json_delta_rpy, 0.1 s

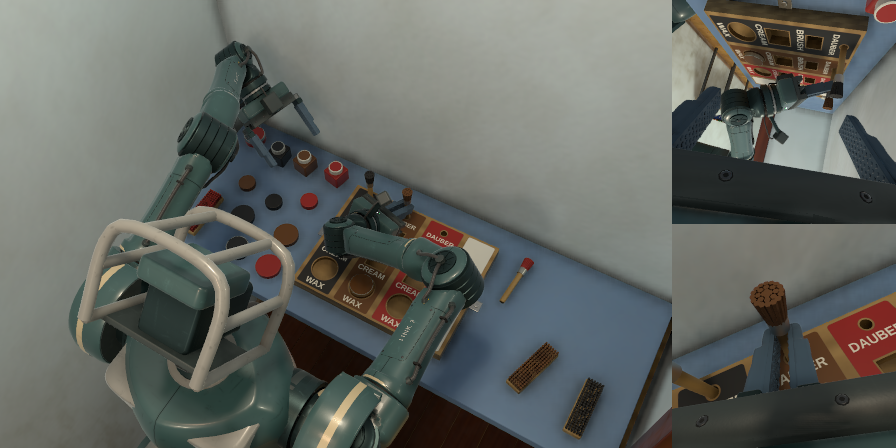R 589 -32 73, 85 -24 -47, -26 -97 1, 10. L 540 206 200, -22 -75 -63, 97 -25 -5, 110. Base. Camera -171 -427 1369, 43 33 -84, 52 -85 -7

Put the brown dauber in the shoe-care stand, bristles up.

{"right": {"grip": 0.23}}
